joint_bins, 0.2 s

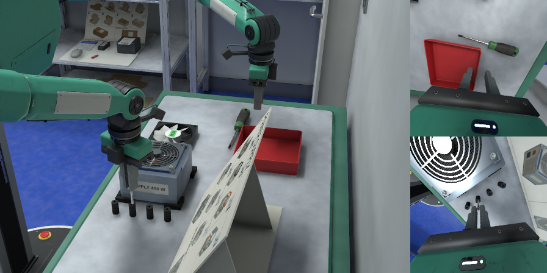R joints 106 53 -125 121 -93 66 -2, 484 -258 103, 0 0 -100, 92 -38 0, 7. L joints 89 25 -98 71 92 -82 47, 715 148 128, 0 0 -100, -1 100 0, 30. Torso joints 680. Base. Camera 859 -1146 795, -19 84 -52, 98 22 0

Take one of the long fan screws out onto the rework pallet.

128 128 128 128 128 128 129 0 128 128 128 128 128 128 128 70 128 128 128 128
